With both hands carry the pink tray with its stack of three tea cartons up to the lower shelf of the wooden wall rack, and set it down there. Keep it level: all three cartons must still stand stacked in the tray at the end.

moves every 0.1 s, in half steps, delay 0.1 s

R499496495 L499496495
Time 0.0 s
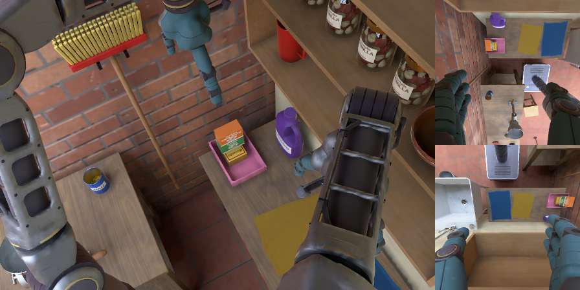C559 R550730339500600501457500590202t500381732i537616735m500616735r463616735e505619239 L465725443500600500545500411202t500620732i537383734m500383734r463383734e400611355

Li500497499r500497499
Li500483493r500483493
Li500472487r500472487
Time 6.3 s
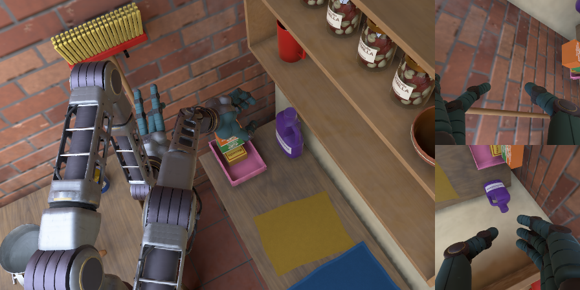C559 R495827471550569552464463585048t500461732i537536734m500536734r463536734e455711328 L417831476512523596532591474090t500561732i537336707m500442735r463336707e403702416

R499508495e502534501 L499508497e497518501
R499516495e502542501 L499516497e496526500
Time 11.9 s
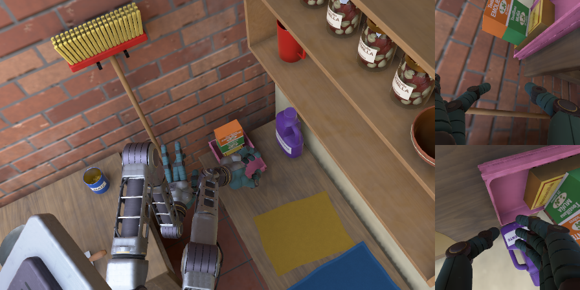C559 R496930469550569552463463585040t500465732i537532734m500532734r463532734e455812328 L417933476512523597532591474090t500561732i537336707m500442735r463336707e402804417

R503548488t500505500 L503548499506502501500
R500542493t500505500i500496500m500496500r500496500 L501550498
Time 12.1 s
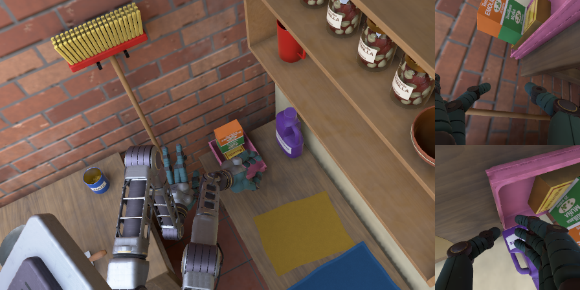C559 R496935468550569553462463585034t500467732i537530734m500530734r463530734e455813328 L417938476513521597532592476090t500561732i537336707m500442735r463336707e403810417

R499528497t500505500i500495500m500495500r500495500 L498546499
R498516496t500505500 L499536497
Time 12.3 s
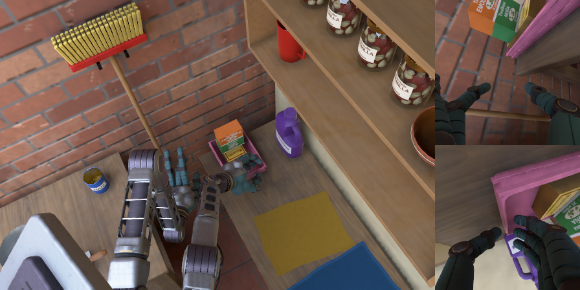C559 R496940468550569553462463585029t500470732i537528734m500528734r463528734e454817328 L418944476513519597531592477090t500561732i537336707m500442735r463336707e403817417

R500506496t500505500i500495500m500495500r500495500 L499526497
Rt500505500i500495500m500495500r500495500 L500514496
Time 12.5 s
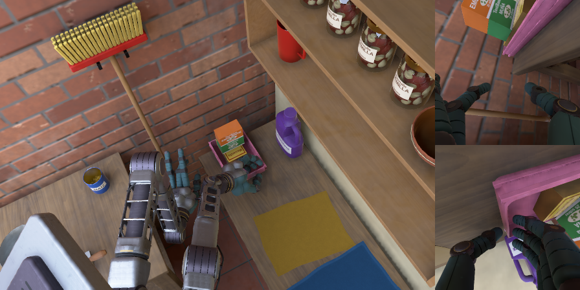C559 R496942468550569553462463585023t500473732i537525734m500525734r463525734e454820328 L417948476514519597532592478090t500561732i537336707m500442735r463336707e403822417

Rt500505500i500495500m500495500r500495500 L499504497
Rt500505500i500495500m500495500r500495500 L501498498
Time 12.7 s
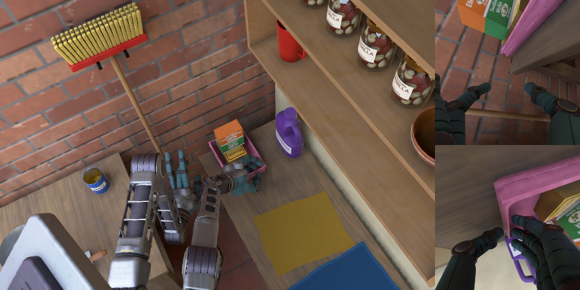C559 R497942468550569553462463585017t500476732i537522734m500522734r463522734e454820328 L417949476514519597532592477090t500561732i537336707m500442735r463336707e404824417

Rt500505500i500495500m500495500r500495500
Rt500505500i500495500m500495500r500495500
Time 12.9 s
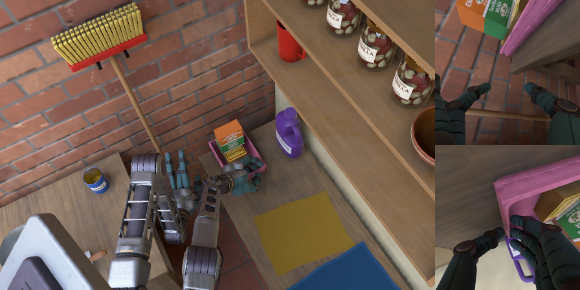C559 R497942468550569553462463585011t500479732i537519734m500519734r463519734e454820328 L418949476514519597532592477090t500561732i537336707m500442735r463336707e404824417

Rt500505500i500495500m500495500r500495500
Rt500505500i500495500m500501500r500495500
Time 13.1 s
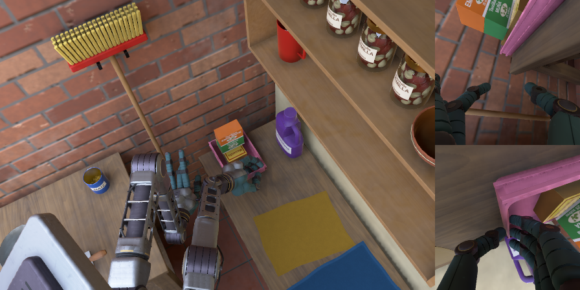C559 R496942468550569553462463585006t500482732i537516734m500516735r463516734e454820328 L418949476513520597532592477090t500561732i537336707m500442735r463336707e404824417

Rt500505500i500495500m500501500r500495500
Rt500501500i500500499m500498500r500500499
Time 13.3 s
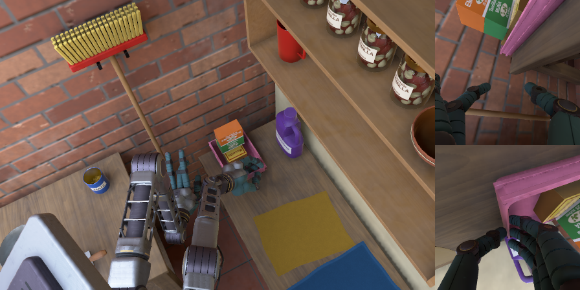C559 R496942468550569553462463585005t500484732i537513735m500517735r463513735e454820328 L418949476513520597531592477090t500561732i537336707m500442735r463336707e404823417

Rt500508496i500497498m500492497r500497498
Rt500515492i500494497m500487495r500494497
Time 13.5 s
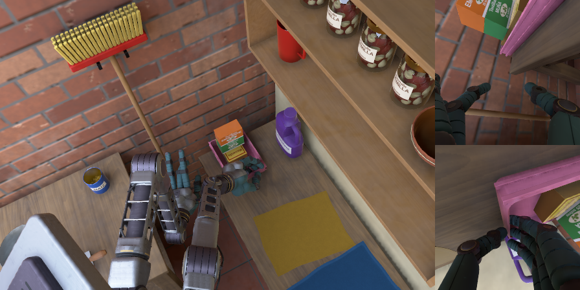C559 R497942468550569553462463585004t500485732i537512734m500517735r463512734e454820328 L418949476513520597531592477090t500561732i537336707m500442735r463336707e404823417

Rt500520489i500491496m500486494r500491496
Rt500519491
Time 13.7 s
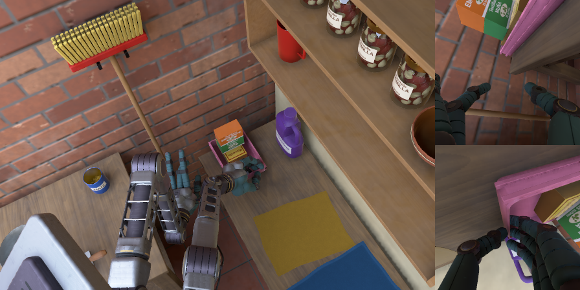C559 R497942468550569553462463585001t500487731i537508732m500516735r463508732e454820328 L418949476513520597531592477090t500561732i537336707m500442735r463336707e404823417

Ri500494498m500484494
Rt500517492r500498500
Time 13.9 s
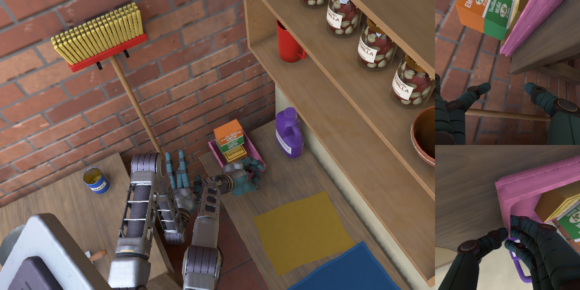C559 R497942468550569553462463585000t500489730i537507732m500517735r463503730e454820328 L418949476513520597531592477090t500561732i537336707m500442735r463336707e404823417

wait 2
R498494499
hold
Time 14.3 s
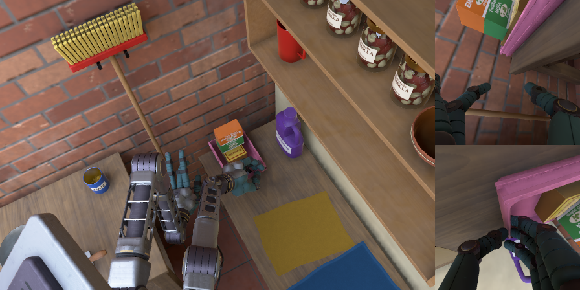C559 R497942468550569553462463585000t500489730i537507732m500517735r463502730e454820328 L418949476513520597531592477090t500561732i537336707m500442735r463336707e404823417

hold
hold
